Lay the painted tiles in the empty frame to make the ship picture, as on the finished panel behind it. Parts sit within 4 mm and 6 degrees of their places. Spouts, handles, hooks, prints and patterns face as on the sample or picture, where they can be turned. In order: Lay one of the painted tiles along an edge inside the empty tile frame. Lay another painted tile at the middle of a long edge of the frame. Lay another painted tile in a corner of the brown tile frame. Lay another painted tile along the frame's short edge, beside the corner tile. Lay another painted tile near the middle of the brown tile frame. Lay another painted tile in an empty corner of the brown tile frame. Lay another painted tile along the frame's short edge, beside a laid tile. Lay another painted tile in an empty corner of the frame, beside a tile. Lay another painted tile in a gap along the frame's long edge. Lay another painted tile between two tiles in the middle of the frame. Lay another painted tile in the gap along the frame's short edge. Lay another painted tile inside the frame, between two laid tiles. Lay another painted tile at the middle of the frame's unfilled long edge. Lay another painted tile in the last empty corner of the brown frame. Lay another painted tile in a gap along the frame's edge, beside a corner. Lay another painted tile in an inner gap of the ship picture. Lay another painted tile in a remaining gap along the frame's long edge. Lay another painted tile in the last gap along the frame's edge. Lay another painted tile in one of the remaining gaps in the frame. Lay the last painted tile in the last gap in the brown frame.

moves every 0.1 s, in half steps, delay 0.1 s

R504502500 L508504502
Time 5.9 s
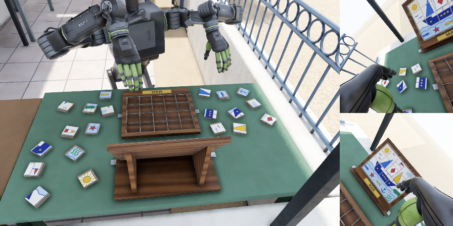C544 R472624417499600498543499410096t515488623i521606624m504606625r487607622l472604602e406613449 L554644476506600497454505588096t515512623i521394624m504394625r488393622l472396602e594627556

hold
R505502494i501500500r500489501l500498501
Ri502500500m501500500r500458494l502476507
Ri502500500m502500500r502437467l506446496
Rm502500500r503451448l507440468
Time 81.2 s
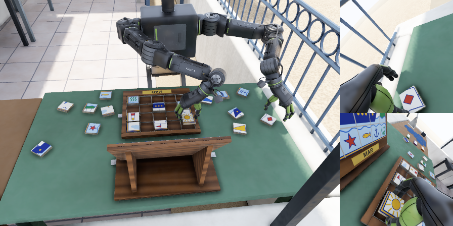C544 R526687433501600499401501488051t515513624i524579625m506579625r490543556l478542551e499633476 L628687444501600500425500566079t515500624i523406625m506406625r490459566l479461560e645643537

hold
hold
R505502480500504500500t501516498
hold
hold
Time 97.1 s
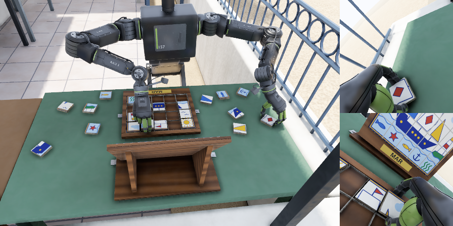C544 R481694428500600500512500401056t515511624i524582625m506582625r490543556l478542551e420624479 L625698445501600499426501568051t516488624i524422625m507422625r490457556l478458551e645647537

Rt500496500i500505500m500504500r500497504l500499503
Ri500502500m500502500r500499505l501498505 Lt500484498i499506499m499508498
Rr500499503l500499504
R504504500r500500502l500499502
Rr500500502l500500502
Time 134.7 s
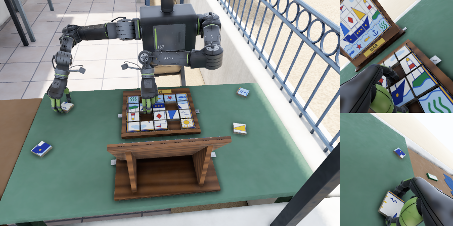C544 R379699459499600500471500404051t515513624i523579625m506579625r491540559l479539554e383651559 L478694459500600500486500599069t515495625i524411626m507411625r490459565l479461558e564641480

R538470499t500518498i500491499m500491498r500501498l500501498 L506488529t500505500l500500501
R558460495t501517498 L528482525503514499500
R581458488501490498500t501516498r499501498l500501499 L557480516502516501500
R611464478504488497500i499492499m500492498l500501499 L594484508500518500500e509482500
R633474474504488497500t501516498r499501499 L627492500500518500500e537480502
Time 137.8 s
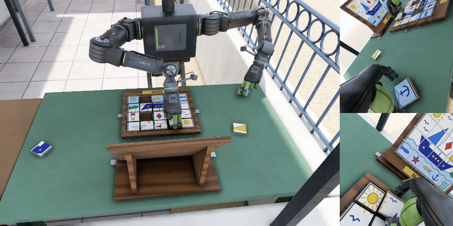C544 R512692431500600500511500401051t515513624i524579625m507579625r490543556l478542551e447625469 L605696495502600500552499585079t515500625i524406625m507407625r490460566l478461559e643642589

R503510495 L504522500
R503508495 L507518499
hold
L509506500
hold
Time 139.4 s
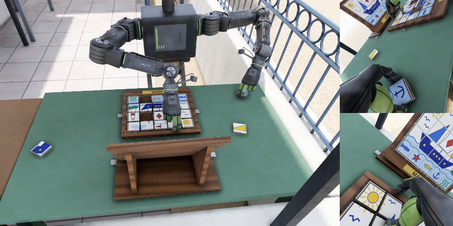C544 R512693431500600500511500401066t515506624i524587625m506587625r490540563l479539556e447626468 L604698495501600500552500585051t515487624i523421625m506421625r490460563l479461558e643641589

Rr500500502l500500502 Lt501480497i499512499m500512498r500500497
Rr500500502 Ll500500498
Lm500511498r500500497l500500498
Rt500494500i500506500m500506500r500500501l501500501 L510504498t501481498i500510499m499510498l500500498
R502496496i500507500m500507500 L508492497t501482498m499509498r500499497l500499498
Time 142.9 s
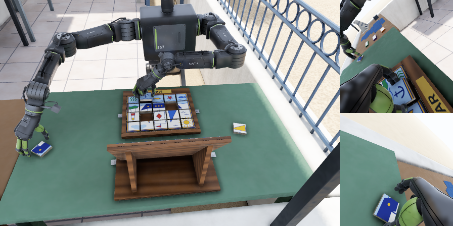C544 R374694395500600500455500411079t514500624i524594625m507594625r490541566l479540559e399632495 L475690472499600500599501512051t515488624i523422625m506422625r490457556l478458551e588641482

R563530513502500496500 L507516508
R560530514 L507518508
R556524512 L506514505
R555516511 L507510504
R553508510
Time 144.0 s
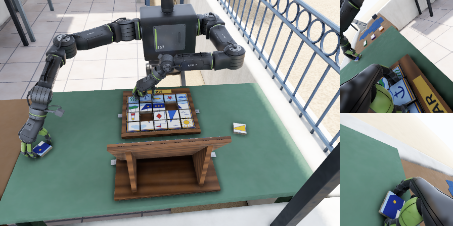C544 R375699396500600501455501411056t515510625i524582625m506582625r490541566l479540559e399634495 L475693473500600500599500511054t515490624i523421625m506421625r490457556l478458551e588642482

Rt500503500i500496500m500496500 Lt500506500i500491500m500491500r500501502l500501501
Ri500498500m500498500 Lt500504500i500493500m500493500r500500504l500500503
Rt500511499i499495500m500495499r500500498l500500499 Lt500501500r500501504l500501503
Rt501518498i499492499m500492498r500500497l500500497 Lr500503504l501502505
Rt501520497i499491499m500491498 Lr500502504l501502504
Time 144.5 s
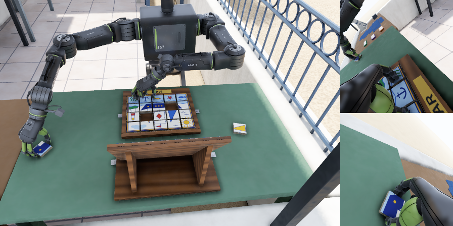C544 R375699396500600501455501411052t515513624i524579626m507579625r490541564l479540558e399634495 L475693473500600500599500511066t515494624i523413625m506413625r490459561l478460555e588642482

Rt501521497i499488499m499489498r500500497l501500498 Lr500501505l500500503
Rr500500497l501501498 Ll500500502
Rl501501498 Ll500500502
Rt501519497i499489498m500490498r500500497l500500498
R556496509t501517498i500491498m500492498l500500498 L510502503t500506500i500493500m500493500
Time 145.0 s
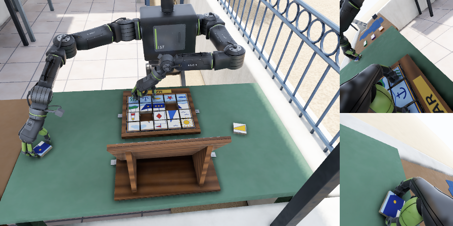C544 R375699396500600501455501411051t515513624i523578626m506579625r490541560l479540554e399634495 L475693473500600500599500511066t515494624i523413625m506413625r490460566l478461559e588642482

R557484510t501515498i500492498r500501497l500500498 L512496503e408482484
R565470516500494496500t501514498i500493499m500493498l500501498 L521488499e418480485
R578462527500484496500t501515498 L536484491
R597464538502474496500t501517498i499492499r499501499 L557486483500504500500
R616476550502464496500t501518498m500492498l500501499 L582490473500506500500
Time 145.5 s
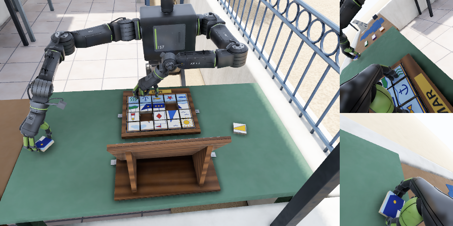C544 R382691399500600500464500407051t515512624i524578625m506579625r490542557l479541551e396631500 L480689472500600500600500510079t515500624i523406625m506406625r490460566l478461559e593640483

R628486558502456496500i499491499r500501499e473518538 L600496464502506501500
R635494561502452496500r500501499e475518537 L606500456502504501500
R637500562503452495500e479520534 L606502456500504500500
R630506561504454493500e482518533 L605502458500504500500
R621506557504456493500 L604504460500506500500
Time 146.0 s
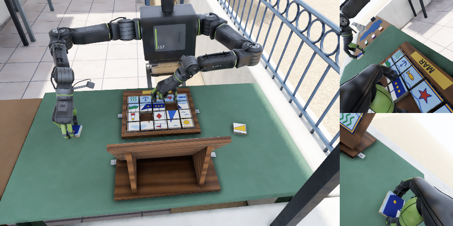C544 R412688414500600499511499401051t515512624i524578625m507579625r490543556l478542551e390632509 L505688463500600500600500504079t515500624i523406625m506406625r490460566l478461559e612644492

R620506559505458494500 L604504460500506500500
R621504557505458494500 L600504460502506501500e470488479
R623506558507458495500e489518517 L599504461502508501500
R622506560508458493500e494508513 L599504461500508500500
R624504560510458494500e492508512 L600502460500508500500
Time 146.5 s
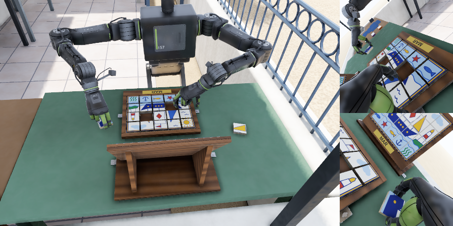C544 R442688428499600499556500417051t515512624i524578625m507579625r490543556l478542551e391631507 L532687452500600500600500499079t515500624i523406625m506406625r490460566l478461559e624646502

R622504560510460494500e495518506 L596506462500506500500
R622502560510460494500e496512505 L597504461500506500500
R620504559510460494500 L598506463500508500500
R619504558509460495500 L596504462500508500500
R618504560510458498500 L597506461500506500500
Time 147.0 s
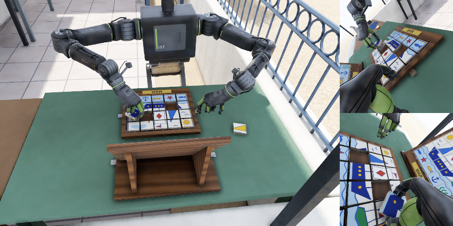C544 R474689445500600499590500457051t515512624i524578625m507579625r490543556l478542551e399630496 L560688442499600500600501492079t515500624i523406625m506406625r490460566l478461559e628647506

R616506559509456500500 L597510461501506498500
R614510558507456499500e508520488 L599514461501506498500
R611512554504454500500e508522488 L595518460500506500500
R602514550503458499500e506522492 L587522462500506500500
R586516542503464499500 L575524465501504498500
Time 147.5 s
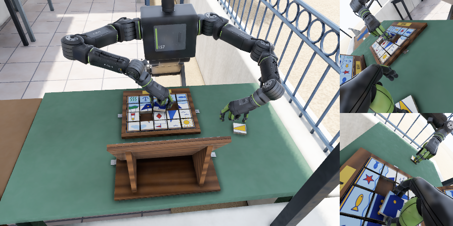C544 R502691459499600499600501501051t515512624i524578625m507579625r490543556l478542551e418628479 L584691433499600500599501486079t515500624i523406625m506406625r490460566l478461559e624648502

R563512531502474501500 L556520472501502498500
R539510521502484501500 L536516480501502498500
R520508510500492500500 L521512488
R509504504
hold
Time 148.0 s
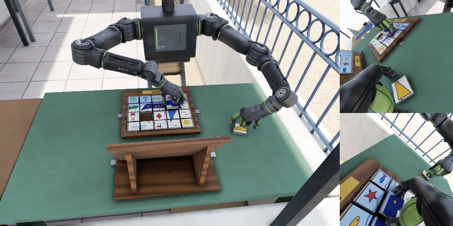C544 R509693462499600499599501512051t515512624i524578625m507579625r490543556l478542551e426630475 L590694430499600500599501485079t515500624i523406625m506406625r490460566l478461559e619649497

hold
hold
R503504499 L491510496
R500506500 L477514498500502500500
R499506502 L477520498
R502506501 L486520497
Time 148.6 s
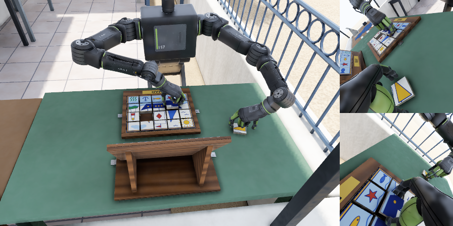C544 R508693462499600499599501511051t515512624i524578625m507579625r490543556l478542551e425630475 L587695430500600500599500484079t515500624i523406625m506406625r490460566l478461559e619650498

R504506500 L495520497
L502516496
R506504501
hold
hold
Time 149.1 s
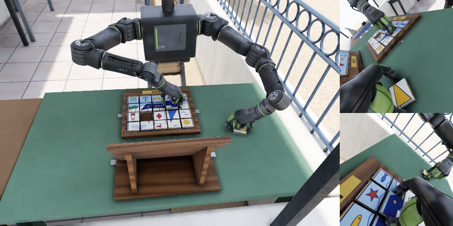C544 R508694462499600499599501511051t515512624i524578625m507579625r490543556l478542551e425630475 L585698430500600500599500484079t515500624i523406625m506406625r490460566l478461559e619651498

R504502500
Rt501513499i500494500m499494499 Lt500494500i500506500m500506500
Rt500504500i500498500m500498500 Lt500488500i500512500m500512500
R504502500t500499500i500501500m500501500 Lt500488500i500512500m500512500
Rt500497500i500503500m500503500 Lt500498500i500501500m500503500
Rt500495500i500505500m500505500 Lt501494500i500502500m500502500
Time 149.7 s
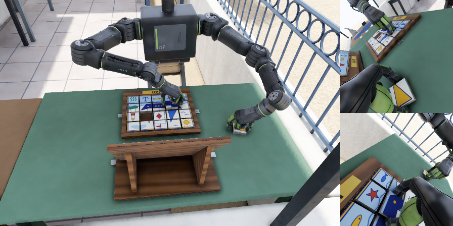C544 R508694462499600499599501511054t515511624i524580625m506580625r490543556l478542551e425630475 L585698430500600500599500484057t515489624i523418625m506418625r490460566l478461559e619651498

Rt500494500i500507500m500507500r500500503l500498504 Lt501487499i500506500m500506499r500500497l501500498
Rt500497500r500499504l500499503 Lt501480497i500511499m500510498
Rr500498507l501498506 Lt501482497i499510499m500509498r500500497l501500497
Rt500501500r500499504l500499503 Lt501481497i499512499m500512498r500500497
Rr500501503l500500503 Lt501481497r500500497l500500498
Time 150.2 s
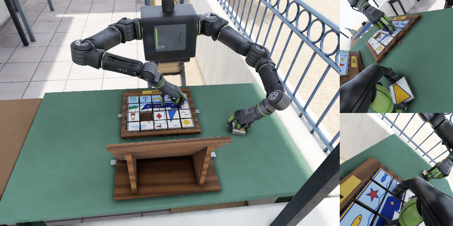C544 R508694462499600499599501511066t515506624i524587625m506587625r490541562l479540556e425630475 L585698430500600500599500484051t515485624i524419625m507419625r490460563l479461557e619651498

Rr500500502l500500502 Lr500500497l500500498
Rr500500502 Lt501480497m499510498r500500497l500499498
hold
Rr500499501l501500501 Lt501481497i499510499r500499498l500499498
Rr500499501
R504504500r500499501 L503506495t501482497i499509499m500509498r500499498l500499498
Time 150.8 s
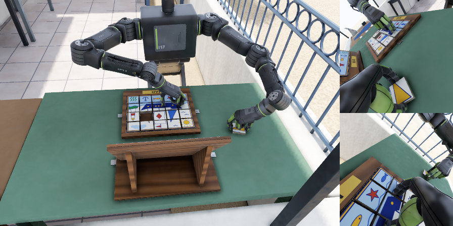C544 R508694462499600499599501511066t515506625i524587625m506587625r490540565l479540559e425630475 L585698430500600500599500484051t515486624i523420626m506420625r490459558l479459553e619651498

L504506493r499499499
R505504498 L504506493t501483497i500509499
R505504498 Lt501482497r499498499
hold
hold
R504496500t500493500i500507500m500508500 L502492496
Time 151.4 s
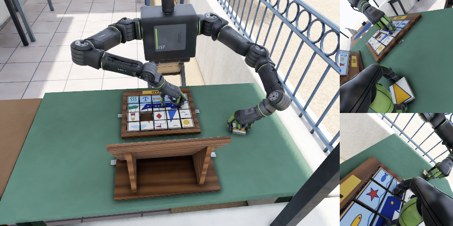C544 R508694462500600499599501511066t515506625i524587625m506587625r490540566l479540559e425631475 L585698430500600500599500484051t515486624i524420626m506420625r490457556l478458551e618651498

R500488500m500509500 L497478496500498500500e484466483
R484480501502506501500m500506500 L478466500500488500500
R462480501503516499500m500501500 L455464505500476500500
R433484501504526500500m500499500 L424470510502462501500
R412488502506532501500 L401480512502450501500
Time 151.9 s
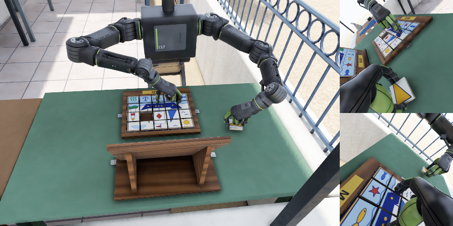C544 R499689462500600500600500502080t515500625i524594625m507595625r490540566l479540559e415629481 L575690431501600500600499502051t515486624i524420626m506420625r490457556l478458551e625648503

R401494503508538502500e355524638 L387490514501444503500e484468483
R396498503508542502500 L381496516499440502500e471464468
R401496503508542502500 L383500516499440502500e453456450
R403494504508542502500 L387502514501442503500
R405492503509540500500 L391504514501444503500
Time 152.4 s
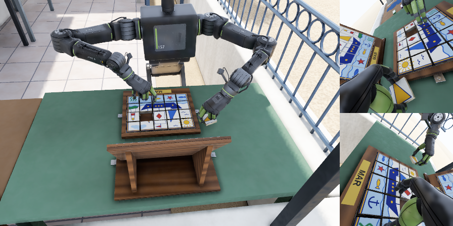C544 R469687462501600500596499472080t515499624i524594625m506594625r490540566l479540559e392632505 L544688435501600500585499553051t515486624i524420626m506420625r490457556l478458551e627643504

R408488502511540501500 L391502514499446502500e390464406
R404484500511542501500 L388502515500444500500e364480396
R400482500509542500500 L387502514502440501500e339480392
R396480498507542499500 L383502512499438502500e311476395
R395482500507540499500 L386506511500438500500e288480406
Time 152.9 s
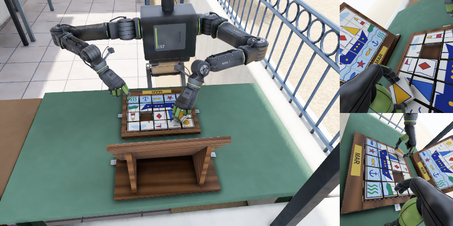C544 R439683463501600500584499446080t515499624i524594625m506594625r490540566l479540559e382639532 L512688439500600500546500589051t515486624i524420626m506420625r490457556l478458551e608639490

R398480499507540499500 L387508512500438500500e268484423
R401480498507540499500 L386512520500442500500e255490445
R411482499505534498500 L398512526500452500500e265496470
R430486502505528498500 L417512529500462500500e283504492
R460488500505522498500 L442510532500476500500
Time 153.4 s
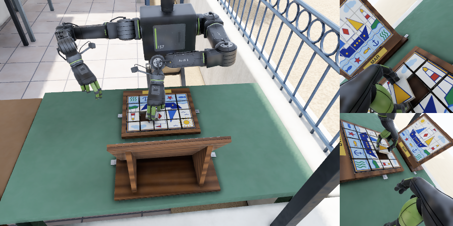C544 R412678463501600499566499425080t515499624i524594625m506594625r490540566l479540559e381644549 L482690443500600500498500600051t515486624i524420626m506420625r490457556l478458551e572637480

R486492502505514498500 L465512532500490500500
R504494500 L486508529e383512512
L498508528502508501500e398512513
Le405506512
hold
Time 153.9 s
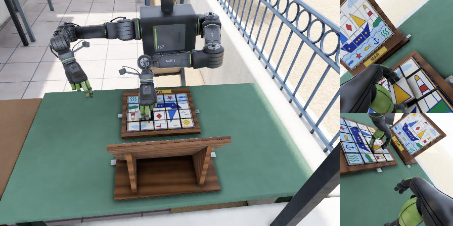C544 R407677463500600499563499422080t515499624i524594625m506594625r490540566l479540559e381645550 L478691443500600500488500599051t515486624i524420626m506420625r490457556l478458551e564639480

L501506530
L505508531
R522498504 L509512531
L508514529
L505514527
R521498503506504496500
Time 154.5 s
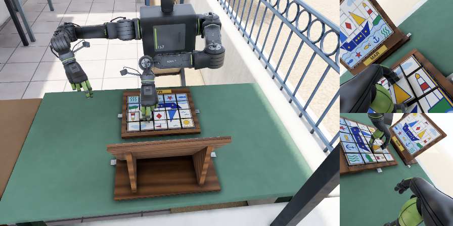C544 R407677463500600499563499422080t515499624i524594625m506594625r490540566l479540559e381645550 L479692443500600500488500599051t515486624i524420626m506420625r490457556l478458551e566640480

L499506529
hold
hold
Lt501484498i499508499m500508499
Lt500493500i499504500m500504500
Lt500501500i500499500m500499500
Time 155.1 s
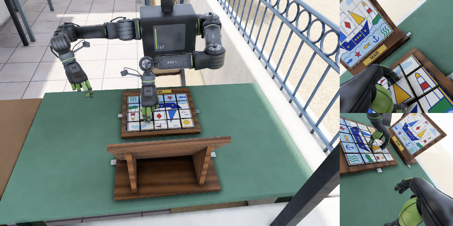C544 R407677463500600500563500422080t515499624i524594625m506594625r490540566l479540559e381645550 L479693444500600500488500599052t515486624i524420626m507420625r490457556l478458551e566640480

Lt500502500i500497500m500497500
Lt500504500i500495500m500495500
Lt500507500i500494500m500494500r500501502l500501502
Lt500505500i500496500m500496500r500502506l500501503
Lr500501505l501503504
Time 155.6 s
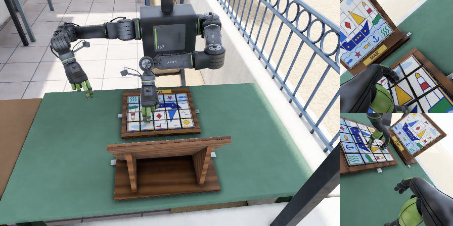C544 R407677463500600500563500422080t515499624i524594625m506594625r490540566l479540559e381645550 L479693444500600500488500599065t515493625i524413626m507413625r490459558l478459553e566640480

Ll501501505
Lr500500502
Lr500500502l500499503
Lr500500502l500500502
Lr500500502
Lt500503500i500497500m500497500r500500502
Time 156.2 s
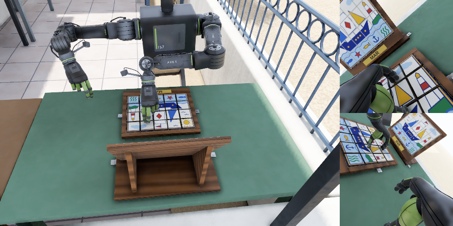C544 R407677463500600500563500422080t515499624i524594625m506594625r490540566l479540559e381645550 L479693444500600500488500599066t515494625i524413626m507413625r490459564l478461559e566640480

L502500528t500507500i500493500m500493500
L504494529r500501501
L521490530
L544488533502512501500r500501501
L576490535500514500500
L609494537500514500500
